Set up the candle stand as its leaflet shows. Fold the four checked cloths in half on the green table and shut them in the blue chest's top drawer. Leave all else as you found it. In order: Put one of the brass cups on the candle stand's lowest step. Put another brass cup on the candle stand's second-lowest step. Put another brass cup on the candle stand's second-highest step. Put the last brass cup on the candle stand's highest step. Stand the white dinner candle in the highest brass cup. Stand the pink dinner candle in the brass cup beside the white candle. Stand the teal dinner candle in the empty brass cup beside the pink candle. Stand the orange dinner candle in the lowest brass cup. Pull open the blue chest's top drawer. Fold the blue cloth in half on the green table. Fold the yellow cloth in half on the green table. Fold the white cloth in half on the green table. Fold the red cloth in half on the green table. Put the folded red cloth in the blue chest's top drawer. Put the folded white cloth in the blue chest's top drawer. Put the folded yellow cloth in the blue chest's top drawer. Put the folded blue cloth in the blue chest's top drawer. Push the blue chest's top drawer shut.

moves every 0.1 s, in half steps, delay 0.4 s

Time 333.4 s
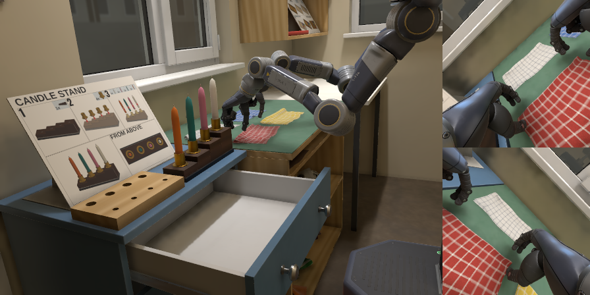C517 R527579615500600500404500528040t515519624i523574625m506574626r490540566l479539559e626552624 L509578569500600500583500444039t515480625i524426626m506426625r490460566l479461559e575560497

L503498499
L503498499
hold
R500504500 L500504500
R501510498 L500510500498500499500
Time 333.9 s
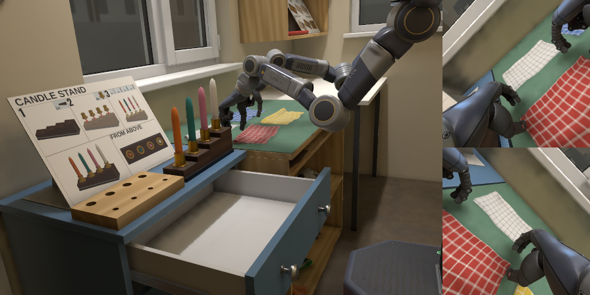C517 R526578616503600499404504527040t515519624i523574625m506575625r490540566l479539559e623549624 L507578569503600498583497444040t515480625i524426625m506426625r490460566l479461559e572557499

R500516496499500497500 L502516501499498497500
R500520496499498497500 L499518502499498497500
R499520497499498497500 L499522502
R500522496 L500522500499500497500
R500520496501498498500 L502522501499498497500
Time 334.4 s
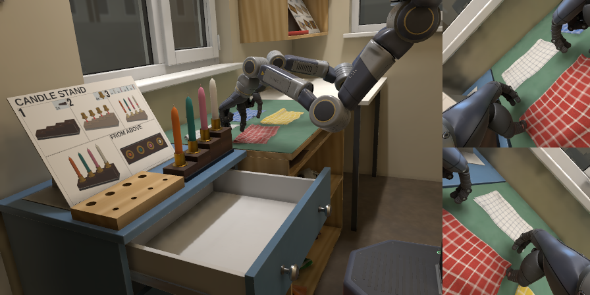C517 R525579616503600499404504527040t515519624i523574625m506575625r490540566l479539559e623550624 L507579569503600497583496444040t515480625i524426625m506426625r490460566l479461559e572558499

R499520497 L502520501
R501516498 L502518501
R503512499 L502512501
hold
hold
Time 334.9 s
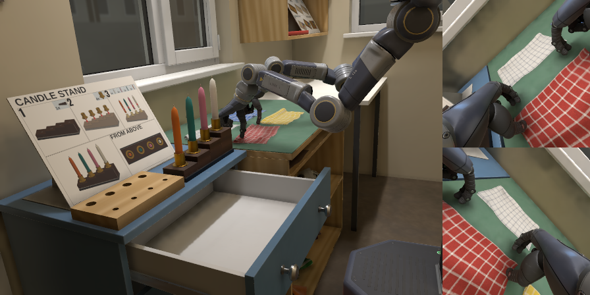C517 R525586615507600498404507526040t515519624i523574625m506575625r490540566l479539559e623550622 L507586569506600496584493446040t515480625i524426625m506426625r490460566l479461559e572558499

Ri500501500
hold
Rt500504500i500497500m500496500 Lt500495499i500503500m500504500
R504502500t500505500 L503502497t500494499i500504500m500505500
R507502499500500500500t500505500i500496500m500495500 L506502496500500500500t500495500i500504500m500505500
R510502498t500504500i500496500m500495500 L509502495499500502500t500497500i500505500m500505500
R510502498499500502500t500504500i500496500m500495500 L509502495t500497500i500505500m500505500
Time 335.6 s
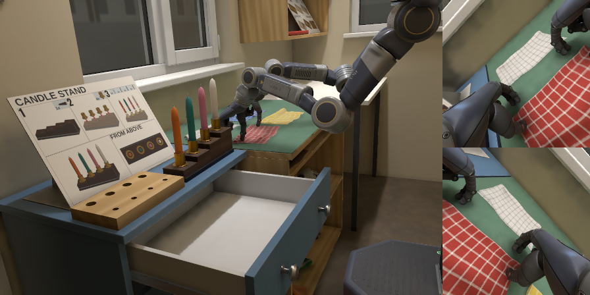C517 R525588615506600499404506526040t515519624i523574625m506574625r490540566l479539559e623551622 L507588569505600497584494446040t515480625i524426625m506426625r490460566l479461559e573559499

R510502498t500504500i500495500m500495500 L509502495502500501500t500497500i500505500m500505500
R510502498502500501500t500504500i500495500m500495500 L507502494502500501500t500497500i500506500m500505500
R510502498502500501500t500504500i500495500m500495500 L507502494t500497500i500506500m500505500
R510502498t500504500i500494500m500495500 L507502494499500502500t500497500i500507499m500505500
R510502498499500502500t500504500i500494500m500495500e507502505 L509502495t500497500i500507499m500505500
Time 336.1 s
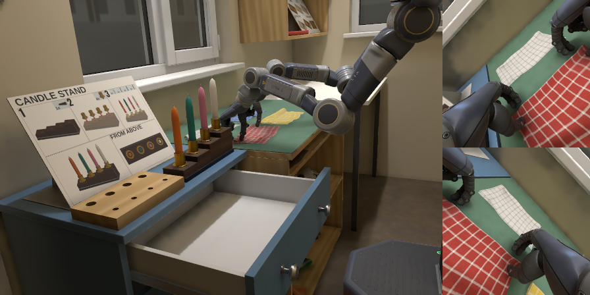C517 R525588615505600498403505526028t515526624i524571625m506567625r490540566l479539559e624552622 L507588569504600497584495446027t515474624i524429626m506434625r490460566l479461559e574560499

R511502496t500504500i500493499m500495500 L509502495502500501500t499497500i500507499m500505500
R511502496502500501500t500504500i500492499m500495500 L509502495t499496500m500505500
R508502497502500501500t500504500i500493500m500495500 L507500494501500503500t500496500i499505500m500506500
Rt500503500m500495500 Lt500496500m500506499
Rt500504500i499494500m500494499 Lt500495500i500505500m500507499
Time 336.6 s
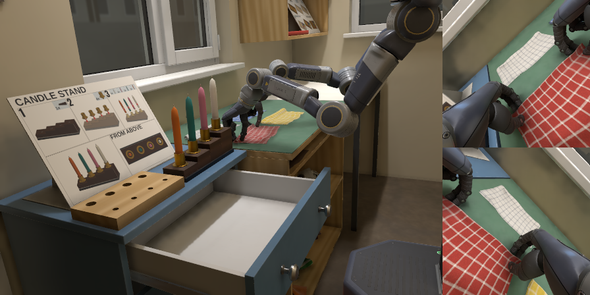C517 R527588614502600499403502526014t516533624i524565626m506558625r490540566l479539559e627554622 L509588568502600498584497446014t515469624i524438625m506442625r490460566l479461559e576561497

Rt500505500i499493500m500493499 Lt500494500i500506500m500507499
Rt500505500i500493499m500493499 L503502499t500493500i500506500m500502499
Rt500502500i500492498m499497499 Lt500497499i499508499
Rt501515495i498491497m498491495r500500499 Lt500489497i498508497m499507497
Rt502527489i496487495m498485492r500500497l500500497 Lt502477492i496513495m499513495r500500498l500500498
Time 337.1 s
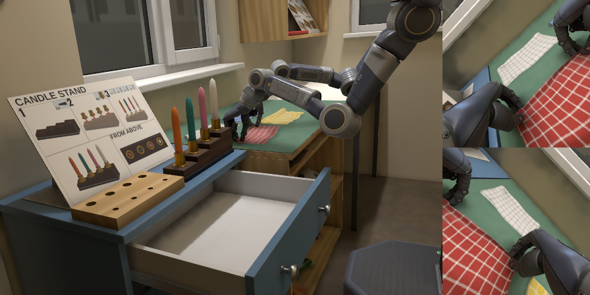C517 R528588614501600500403501526002t515537625i524555626m507554626r490540566l479539559e628554622 L509588567501600499584499446007t515466625i524443626m507446627r490460566l479461559e578563496

Rt504535483i494483492m498482489l501500497 Lt503467486i495518492m498517491r500500497
Rr500500497 Lt503468484i496517492m497518489r500500497l500500497
Rr500500497l501501498 Lm497517490r500500497
Rm499487492l500500498 Lt503470485i493514494r500500497l501499498
Rr500500497l500500498 Lr500500497l501499498
